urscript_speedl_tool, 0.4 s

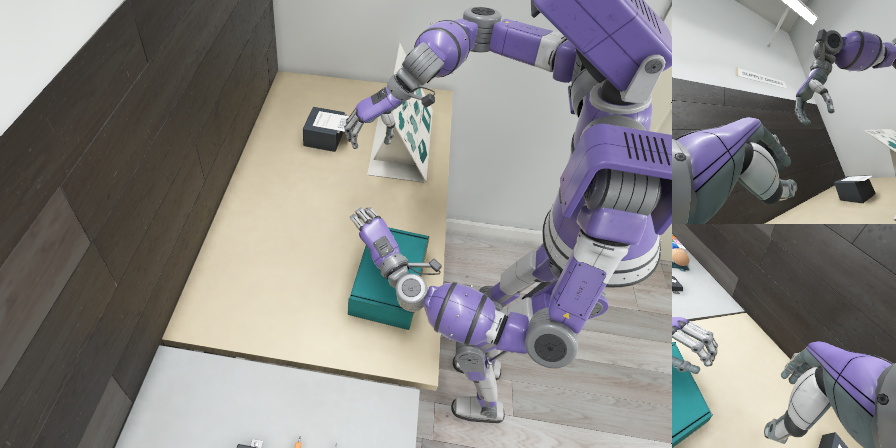R 98 842 990, 0 100 1, -99 0 -13, 64, tips 15 8 125, 21 87 126, 4 87 126, -12 87 122. L 91 956 835, -27 45 85, 46 84 -30, 20, tips 15 -29 124, 21 -64 125, 4 -64 125, -13 -66 122. Base. Camera 1147, 1 76 65, 100 -1 0

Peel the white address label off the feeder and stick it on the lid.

speedl(in_tool([0.000, 0.000, 0.000, 0.00, 0.00, 0.00]), a=5) # right
rq_move(85) # right
set_thumb([0.000, 0.000, 0.000]) # right
set_index([0.000, 0.000, 0.000]) # right
set_middle([0.000, 0.000, 0.000]) # right
set_ring([0.000, 0.000, 0.000]) # right
speedl(in_tool([0.000, 0.000, 0.000, 0.00, 0.00, 0.00]), a=5) # left
rq_move(200) # left
set_thumb([0.000, 0.000, 0.000]) # left
set_index([0.000, 0.000, 0.000]) # left
set_middle([0.000, 0.000, 0.000]) # left
set_ring([0.000, 0.000, 0.000]) # left
set_base([0.072, -0.151, -0.105])
